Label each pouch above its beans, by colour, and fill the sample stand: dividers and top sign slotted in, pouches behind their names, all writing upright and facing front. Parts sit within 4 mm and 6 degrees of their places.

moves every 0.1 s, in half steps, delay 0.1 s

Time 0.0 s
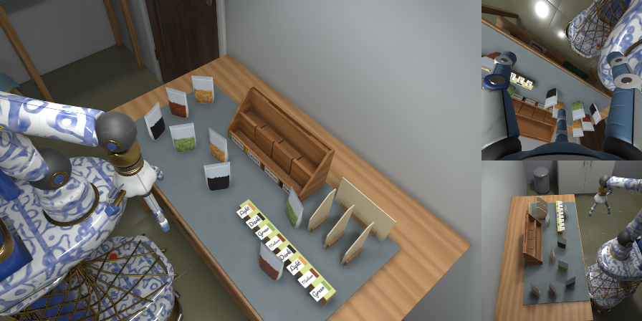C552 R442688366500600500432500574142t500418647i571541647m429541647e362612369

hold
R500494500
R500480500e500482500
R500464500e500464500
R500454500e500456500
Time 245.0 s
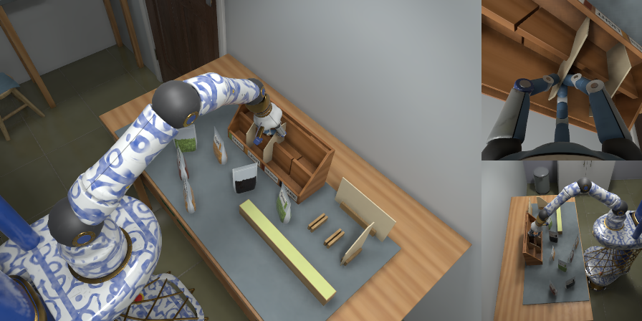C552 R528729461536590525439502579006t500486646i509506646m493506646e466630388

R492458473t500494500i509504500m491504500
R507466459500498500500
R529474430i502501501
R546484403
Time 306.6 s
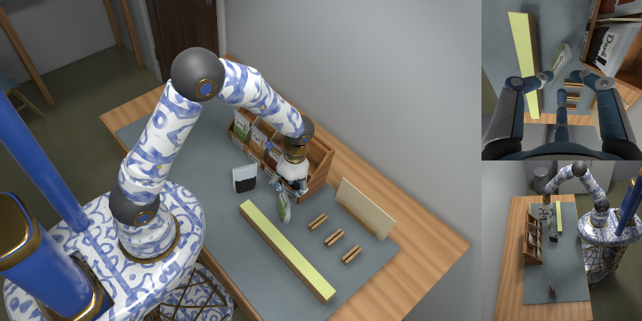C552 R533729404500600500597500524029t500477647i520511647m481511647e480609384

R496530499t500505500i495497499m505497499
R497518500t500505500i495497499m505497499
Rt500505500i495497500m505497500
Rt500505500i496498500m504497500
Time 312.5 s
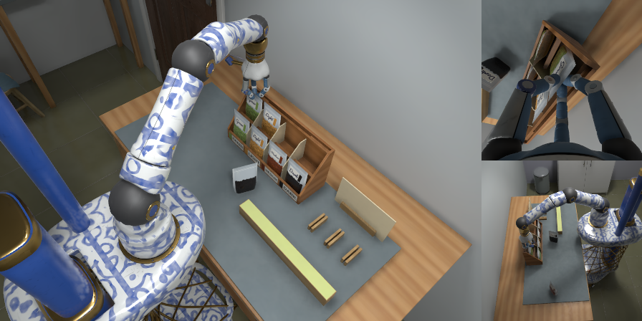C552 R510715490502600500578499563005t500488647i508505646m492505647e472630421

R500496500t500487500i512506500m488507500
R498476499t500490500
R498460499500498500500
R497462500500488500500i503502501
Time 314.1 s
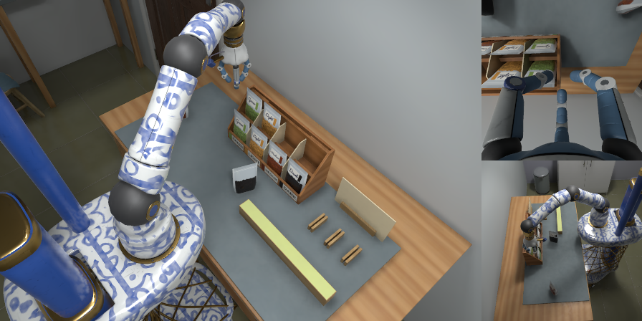C552 R492705497502600500482500598031t500476646i521512647m480512646e469626420

R456514513500442500500
R455516515499442502500
R455518515499442502500
R455518515499442502500
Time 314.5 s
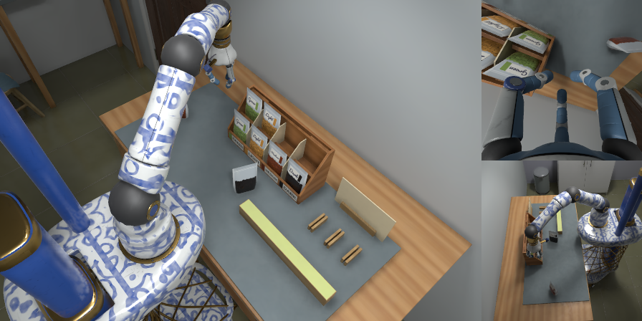C552 R481709500502600500437501578031t500476646i521512647m480512646e467627422

R455518515499440502500
R455518515500440500500
R455520515500440500500
R454518517500442500500
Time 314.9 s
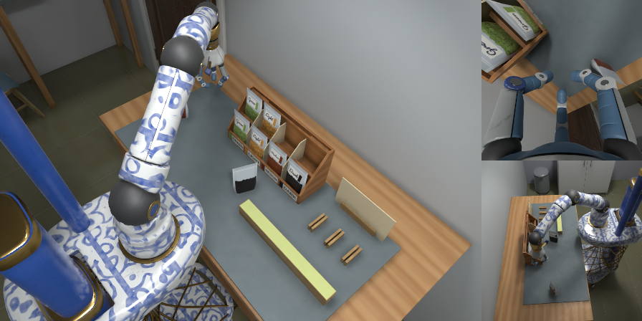C552 R472713503501600500412501547031t500476646i521512647m480512646e466629424

R454518517499442502500
R455518515499440502500
R454518514500440500500
R453518516502442501500
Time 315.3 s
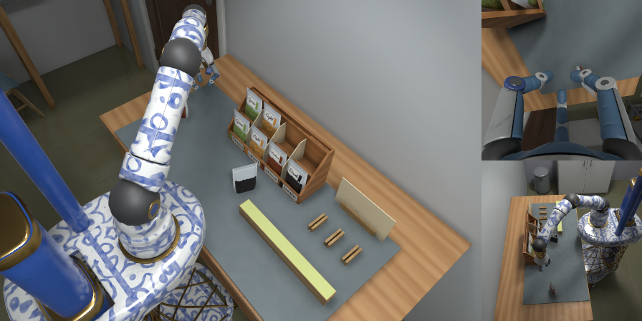C552 R462717507500600500400500504031t500476646i521512647m480512646e464633428

R454518517502442501500
R454518517500440500500
R454518517500440500500
R455520515500442500500
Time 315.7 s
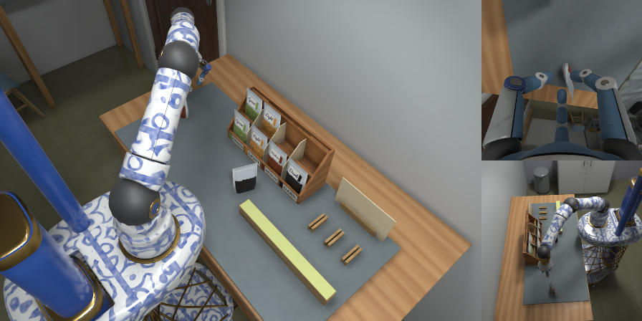C552 R451721511500600500411500454031t500476646i521512647m480512646e461639433

R454520514500442500500
R455518515502442501500
R455518515502442501500
R462514512500452500500
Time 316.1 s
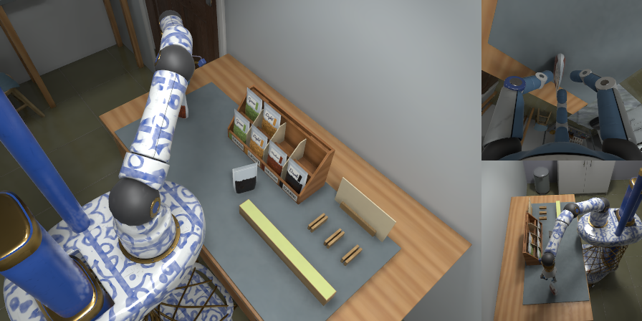C552 R442725514500600500435500424031t500476646i521512647m480512646e458643436

R472510509500462500500
R482508505500476500500
R491504503502488501500
R496502502502494501500
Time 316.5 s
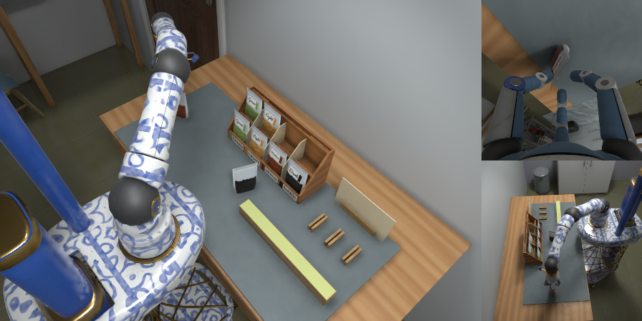C552 R435728516500600500461500408031t500476646i521512647m480512646e455648438

hold
hold
hold
hold
R500514500t500505500i495497500m504497500
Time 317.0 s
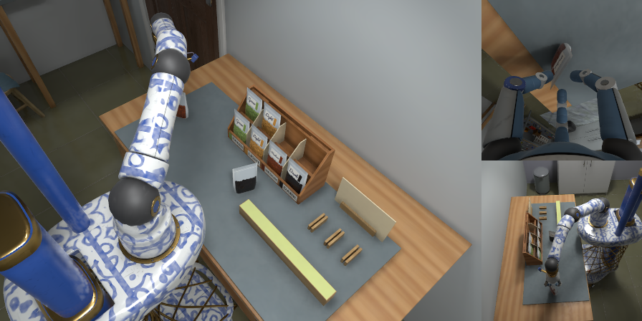C552 R435728516499600501463500407031t500476646i521512647m480512646e455648438

R500530503
R500536503
R500530503t500505500i495497499m504498500
R500518500i495497499m504498500
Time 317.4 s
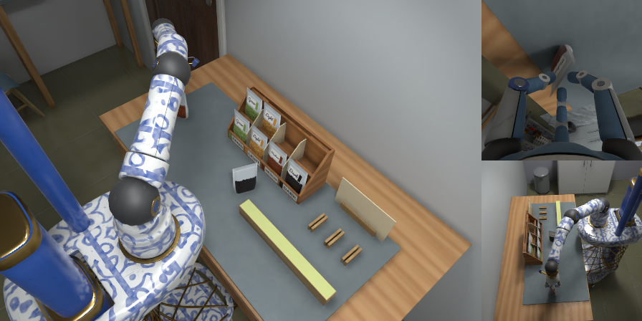C552 R435734517499600501462500407022t500481646i516509647m483509646e455651439

Rt500505500i495497500m504498500
Rt500505500m504498500
Rt500505500i496498500m504498500
Rt500505500i496497500m504498500
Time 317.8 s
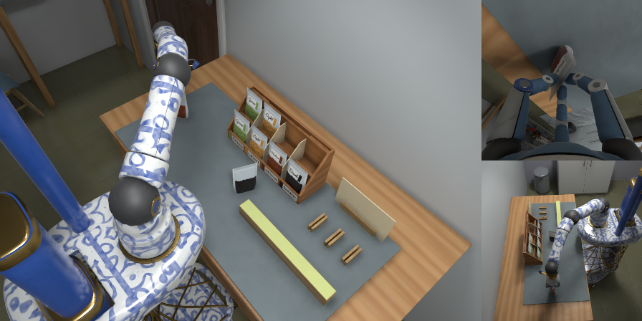C552 R435736517499600501462500407011t500487646i511507647m488507647e455652440

Rt500505500i495497500m504497500
Rt500501500m504497500
Rt500499500i500500499m505497500
Rm506496499
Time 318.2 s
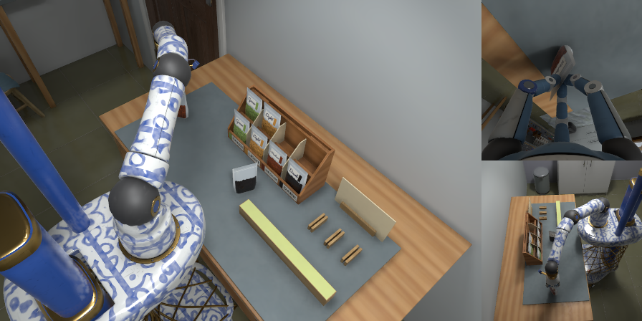C552 R435735517499600501462500407004t500489647i508505647m492505647e455652440

Rt500505498i496497498m503498498
Rt500509496i490494495m507495494
Rt500513494i485491492m511493491
Rt500512494i486491491m513492491
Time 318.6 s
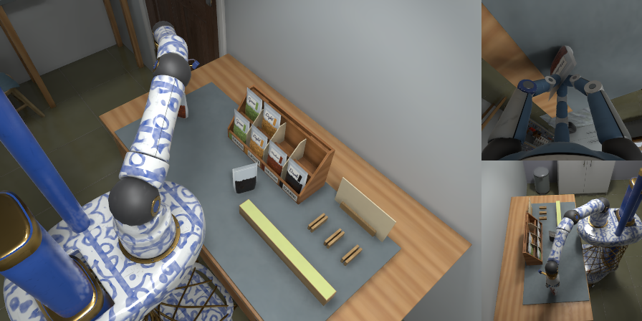C552 R435736517499600501462500407000t500490647i506504646m493504646e455652440

hold
R501496498i487491491
R501484498500504500500
R501470498500510500500
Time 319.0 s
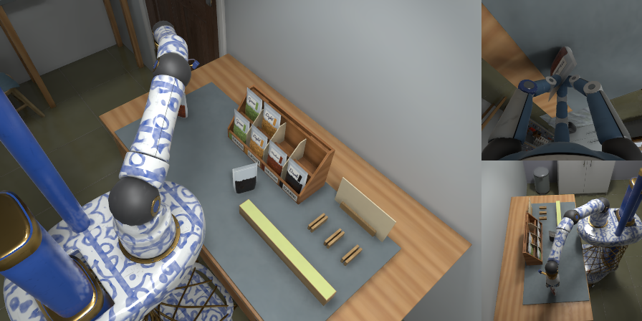C552 R435735517499600501462500407000t500491646i505504646m494504646e455651440

R507464493500528500500
R516468487497544500500
R528466478497556500500e521468480
R535466468500560500500
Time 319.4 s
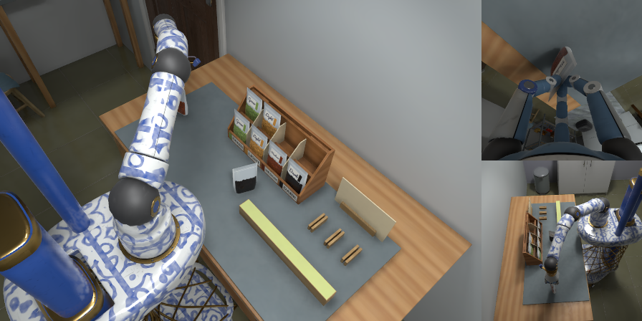C552 R438728515499600500440500420000t500491646i505504646m494504646e456647438

R544466462500560500500
R550464457497560500500
R552464453497560500500
R553466452497560500500
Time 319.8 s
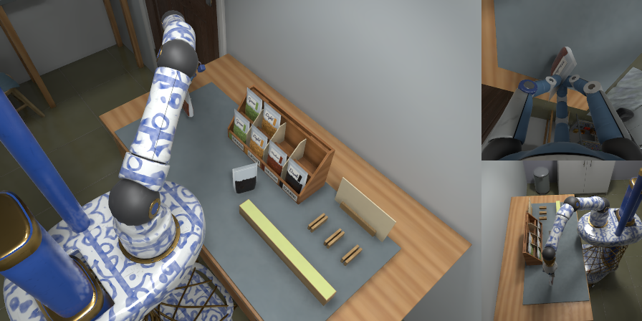C552 R448720506499600500411499455000t500491646i505504646m494504646e462636430

R554464450497560500500
R556464451497560500500
R556464451497562500500
R554464450497560500500
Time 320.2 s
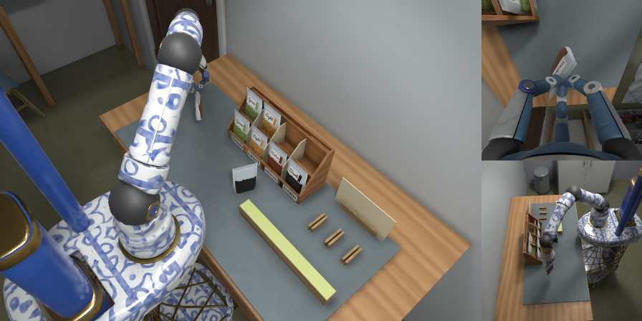C552 R461712494499600500400499506000t500491646i505504646m494504646e466622417

R553466452497560500500
R556466451494560501500
R558466452494560501500
R556468454496560499500
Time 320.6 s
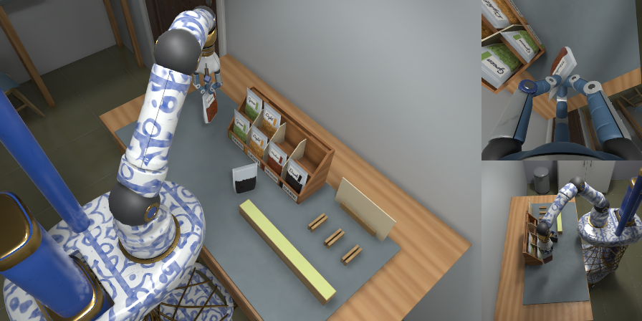C552 R473704483498600498413499550000t500491646i505504646m494504646e467614408

R558470455497560498500
R563470456497562498500
R563472456497560498500
R564476457498560499500
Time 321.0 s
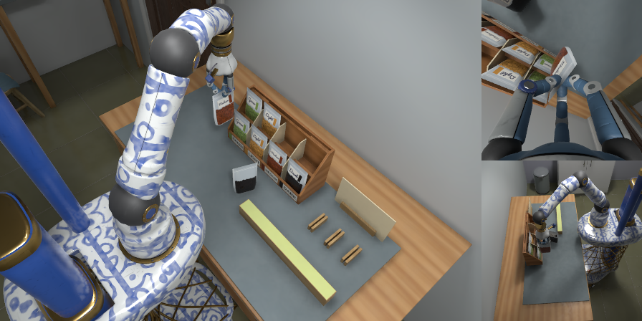C552 R487698474498600497444501583000t500491646i505504646m494504646e467610401

R567478457498560499500
R569478458497560498500
R567480459497560498500
R569482460498560496500
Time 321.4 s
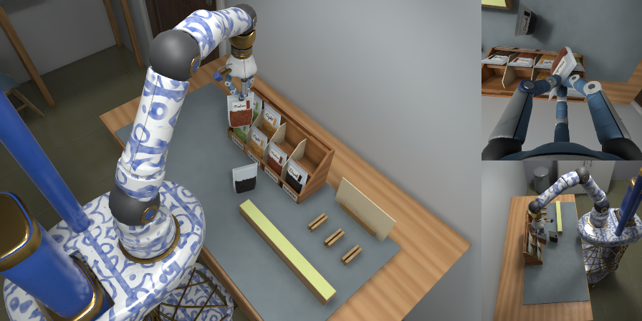C552 R501693465497600497487503599000t500491646i505504646m494504646e468608397

R571486462498560496500
R572488463498562496500
R573490466498560496500
R573490468499560494500
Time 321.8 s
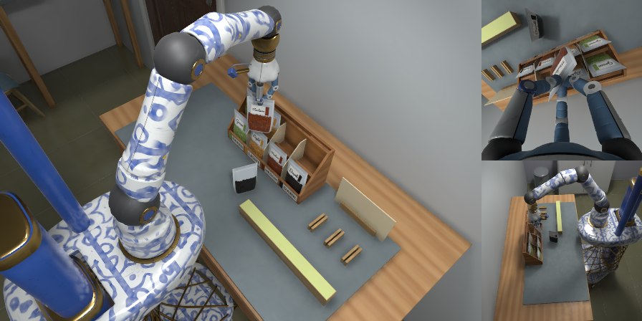C552 R517691457498600496533504594000t500491646i505504646m494504646e471608395

R573492473501560496500
R568494479502558497500
R556494486504548498500
R546496490504538498500
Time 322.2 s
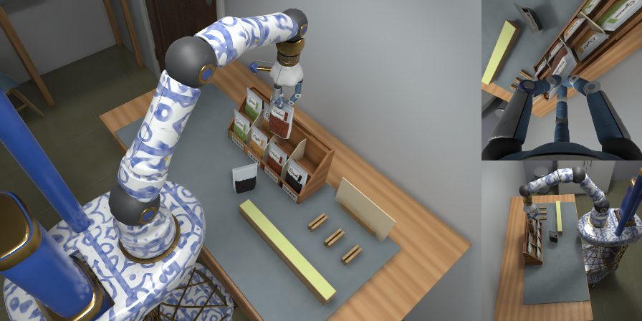C552 R530689452499600498566502575000t500491646i505504646m494504646e475611396

R529496493502524497500
R517498497501514498500
R506498499501506498500
hold
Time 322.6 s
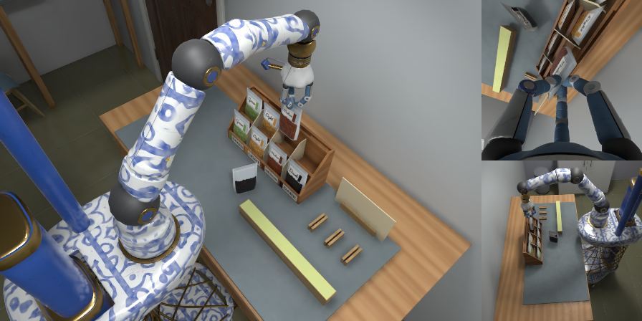C552 R536689451500600500578500562000t500491646i505504646m494504646e478612396

hold
R500500500
hold
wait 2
R509516509502496501500
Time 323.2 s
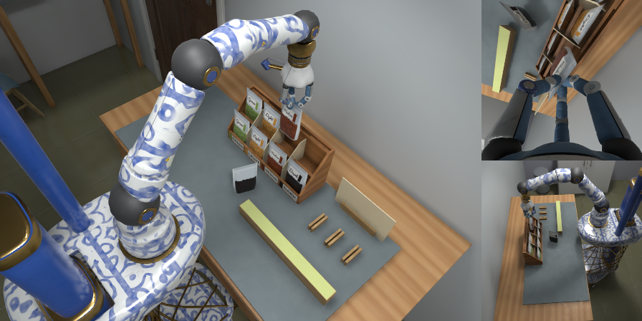C552 R536689451500600500578500563000t500491646i505504646m494504646e478612396

R519534515503494502500
R518554513503496502500
R508568506
R502572501
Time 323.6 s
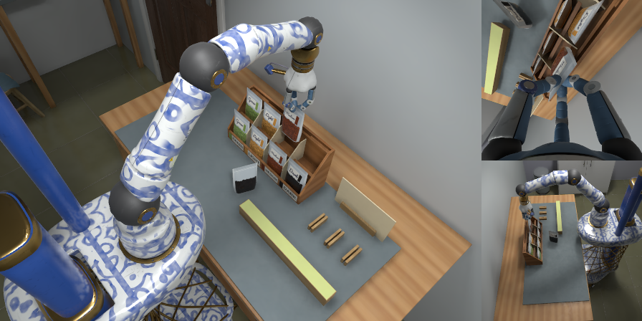C552 R539696453499600501576500565000t500491646i505504646m494504646e481616398

R500572503
R502558501
R500540500
R498526499
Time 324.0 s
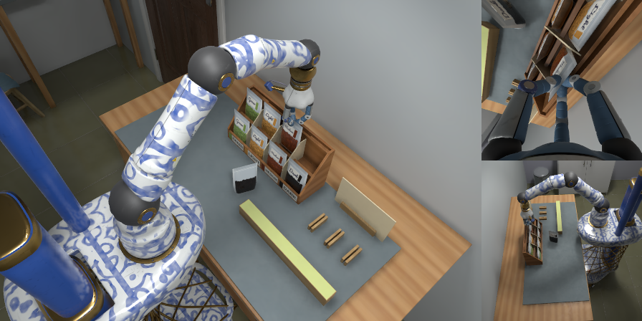C552 R539711454499600501576500565000t500491646i505504646m494504646e485620401

R498518499
R500510500
hold
hold
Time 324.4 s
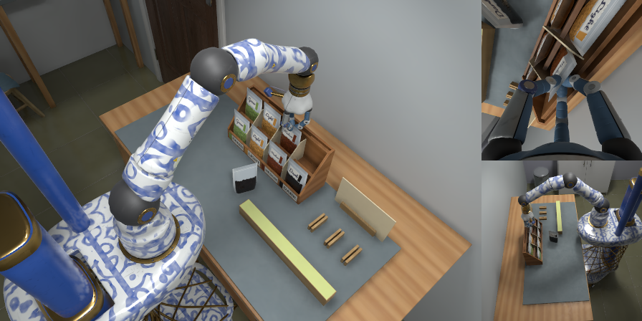C552 R539715454499600502576500565000t500491646i505504646m494504646e485621402

Rt500508496i490493494m510494494
R500498500t500503499i497498498m503498498
Rt500499500i501500500m499500500
Rt500499500i501501500m499501500
Rt500498500i502501500m498501500
Rt500498500
Rt500494500i506503500m495503500
R500496500t500489499i511505500m490505500
